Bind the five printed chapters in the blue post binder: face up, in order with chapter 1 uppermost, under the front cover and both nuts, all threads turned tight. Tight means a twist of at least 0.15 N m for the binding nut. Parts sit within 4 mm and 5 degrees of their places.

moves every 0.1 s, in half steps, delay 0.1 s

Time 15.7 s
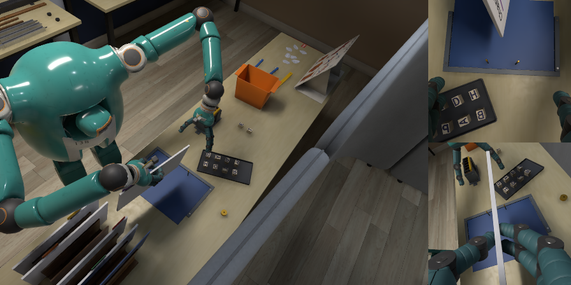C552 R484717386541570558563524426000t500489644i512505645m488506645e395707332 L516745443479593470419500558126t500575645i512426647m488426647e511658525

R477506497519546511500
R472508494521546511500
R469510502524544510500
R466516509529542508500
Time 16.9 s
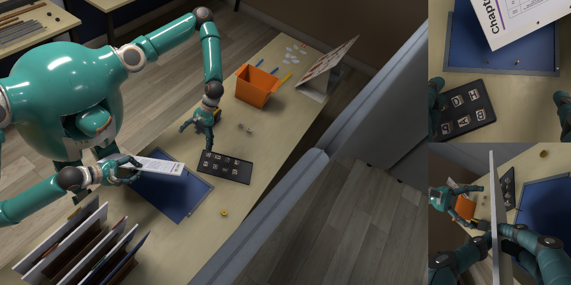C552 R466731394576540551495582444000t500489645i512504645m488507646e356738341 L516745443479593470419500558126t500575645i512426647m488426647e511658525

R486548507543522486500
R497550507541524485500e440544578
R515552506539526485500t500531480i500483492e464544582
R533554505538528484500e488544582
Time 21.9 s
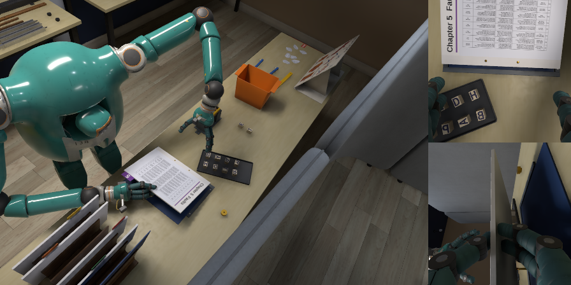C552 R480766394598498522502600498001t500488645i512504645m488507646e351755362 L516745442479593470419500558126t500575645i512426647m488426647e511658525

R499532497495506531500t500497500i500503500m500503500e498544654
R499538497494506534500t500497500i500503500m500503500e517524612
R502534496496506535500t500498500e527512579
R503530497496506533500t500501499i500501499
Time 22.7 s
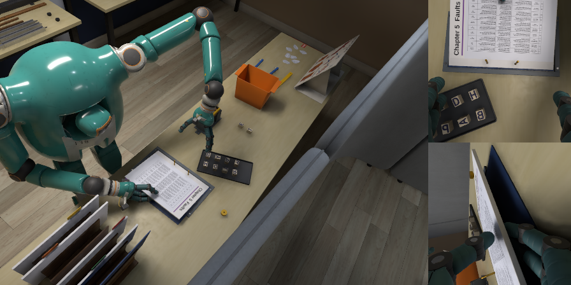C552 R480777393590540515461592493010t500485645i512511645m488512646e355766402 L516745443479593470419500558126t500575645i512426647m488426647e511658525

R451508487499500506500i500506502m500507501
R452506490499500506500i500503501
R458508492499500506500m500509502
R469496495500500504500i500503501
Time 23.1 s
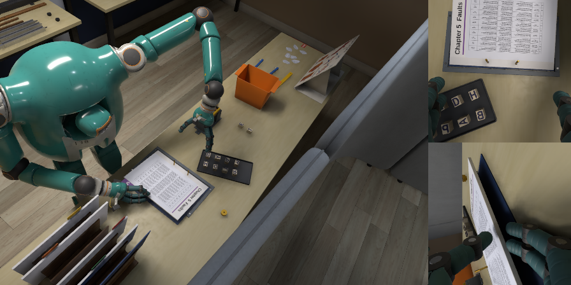C552 R471777391588545514456589492015t500483645i512515646m488515646e348766403 L516745443479593470419500558126t500575645i512426647m488426647e511658525

R482480501t500498500i500505501m500508501
R507458509494492499500i500503501e514502482
R532438521486482498500i500501500m500499500e543504462
R547416523476474494500i500499500m500496500e566502444
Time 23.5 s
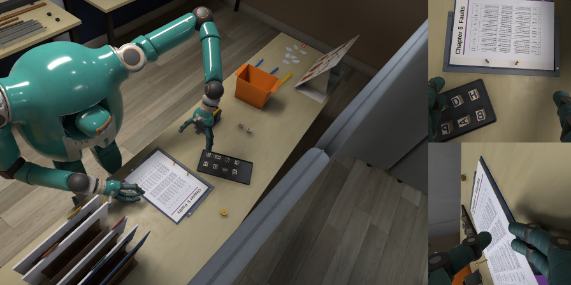C552 R468773391587547515454588490022t500481645i512519647m488522647e347766402 L516745443479593470419500558126t500575645i512426647m488426647e511658525

R553394523471468492500e587494427
R545382511468464493500e595480406
R530374496468462493500e594466390
R510374472466462492500e579450379
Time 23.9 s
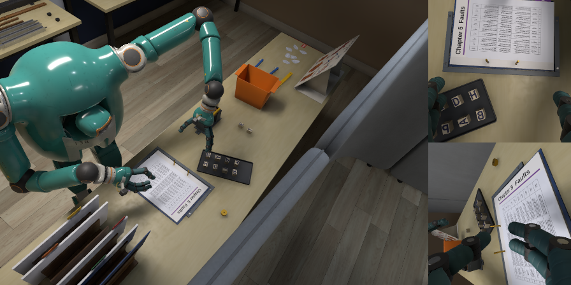C552 R477751396585547524464585462020t500481645i512518647m488519647e364764387 L516745443479593470419500558126t500575645i512426647m488426647e511658525

R491380450466462492500e561438376
R480388430468462493500e541426376
R474398419468462493500
R467406411469462491500
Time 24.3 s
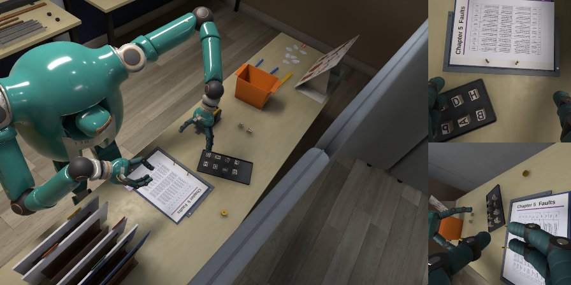C552 R476726387579550535483573434020t500481645i512518647m488518647e378751360 L516745443479593470419500558126t500575645i512426647m488426647e511658525

R458418405468462493500
R444436404468462493500
R431452404466460492500
R419472406466460492500e451458457
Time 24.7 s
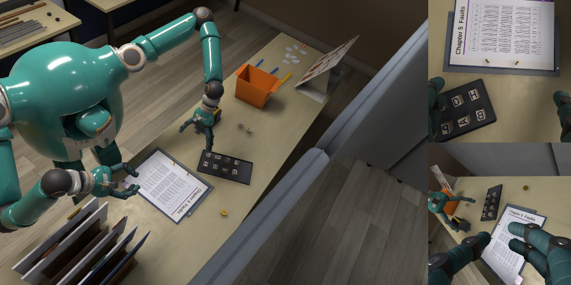C552 R467708367571556543508554416020t500481645i512518647m488518647e376734340 L516745443479593470419500558126t500575645i512426647m488426647e511658525

R408488410466462492500e438466467
R405506413468462493500e412460466
R404516415468462493500e395448470
R406528415468464493500e391446479
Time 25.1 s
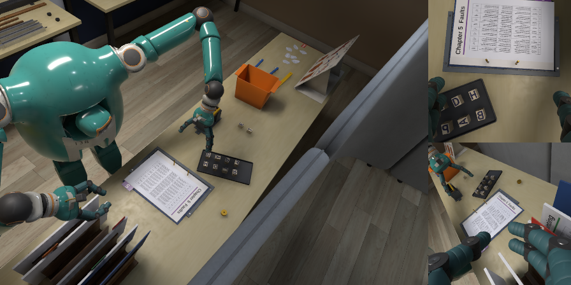C552 R447705347562563547536530412020t500481645i512518647m488518647e362725331 L516745443479593470419500558126t500575645i512426647m488426647e511658525

R410538415466464492500e408456490
R428544429472468494500e429466497
R451538448479476497500e454478500
R473526471487486499500e480492502
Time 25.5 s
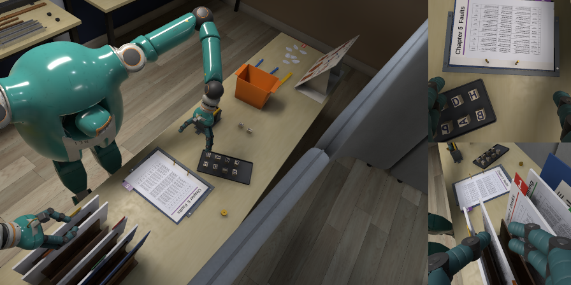C552 R429713329554570546558508419020t500481645i512518647m488518647e341715329 L516745443479593470419500558126t500575645i512426647m488426647e511658525

R490512489
hold
hold
R502506501i500499500m500499500
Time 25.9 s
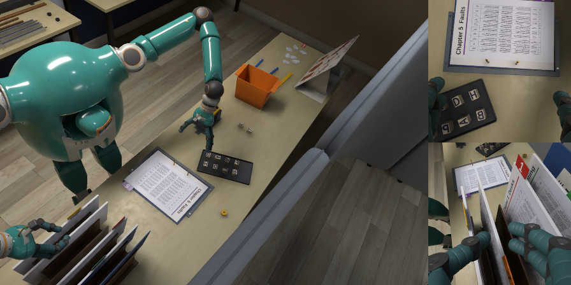C552 R425717325552572545563503423020t500481645i512518647m488518647e339714329 L516745443479593470419500558126t500575645i512426647m488426647e511658525

R499534502t500502500i500498500m500498500
R496564505t500505499i500496499m500495499
R494570504t500501500i500499500m500498500
R495556502m500501500
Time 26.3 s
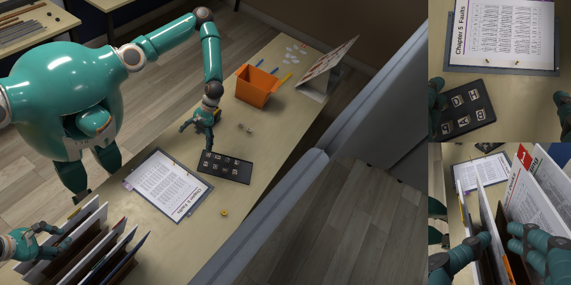C552 R425724325552572545563503423016t500483645i512516646m488516647e337718331 L516745443479593470419500558126t500575645i512426647m488426647e511658525

R497538501
R499522502t500503500i500497500m500496500
Ri500496500
Rt500504500i500495500m500495500
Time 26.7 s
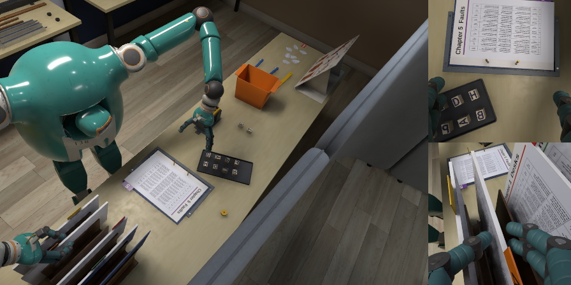C552 R424733325552572545563503422016t500483645i512516646m488516647e335722334 L516745443479593470419500558126t500575645i512426647m488426647e511658525

Rt500504500i500495500m500495500
Rt500504500i500495500m500495500
Rt500499500i500495500m500495500
Ri500495500m500499500
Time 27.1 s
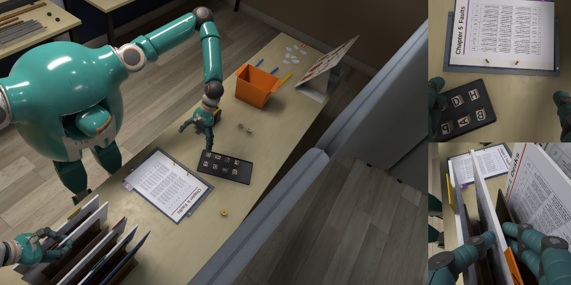C552 R424733326552572545563503422005t500487645i512510647m488510647e335722334 L516745443479593470419500558126t500575645i512426647m488426647e511658525

Rt500501500i500499500m500498499
Rt500514495i500492496m500491496
Rt500526487i500484491m500482491
Rt500531480i500477486m500475486
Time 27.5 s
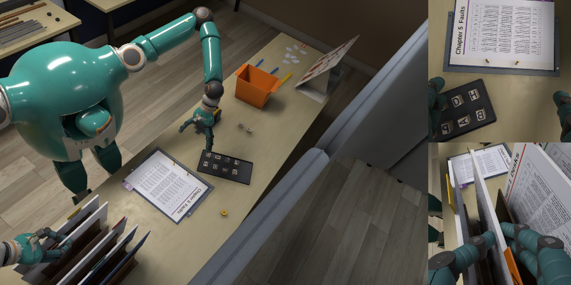C552 R424733326552572545563503423002t500488645i512507646m488508647e335722334 L516745443479593470419500558126t500575645i512426647m488426647e511658525

hold
R501496498t500529482i500477487m500474486
R505474498502498501500
R515448500503496503500
R535432520508490508500
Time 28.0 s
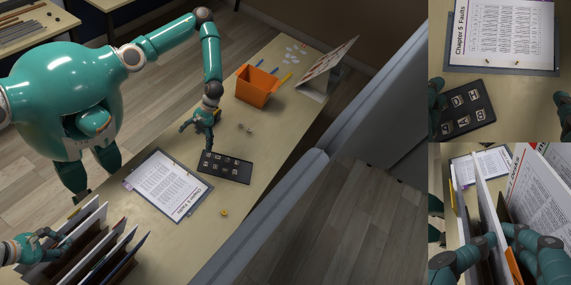C552 R425729325551572547564504423000t500490644i512506646m488508646e336721333 L516745443479593470419500558126t500575645i512426647m488426647e511658525

R553432543511484509500e564450463
R566456568511486509500e564466473
R569484587509492508500e564496489
R571498598507494503500e564514499
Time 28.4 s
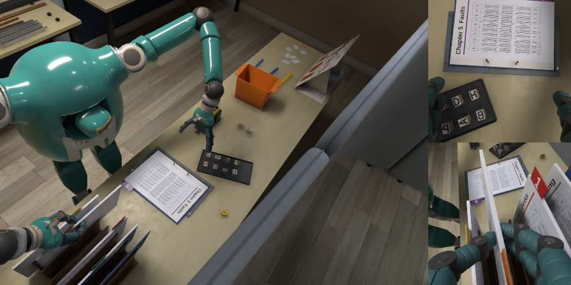C552 R437719337540572556570514430000t500490644i512506646m488507646e348712326 L516745443479593470419500558126t500575645i512426647m488426647e511658525

R571498598e564516504
R571498597
R571500597502500501500
R571498597
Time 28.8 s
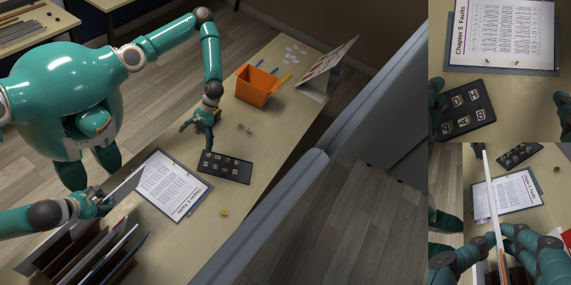C552 R452719359538572558572517432000t500490644i512506646m488507646e363716327 L516745443479593470419500558126t500575645i512426647m488426647e511658525

R571498597
R571498598502502501500
R569498596504504502500
R563500580507514505500
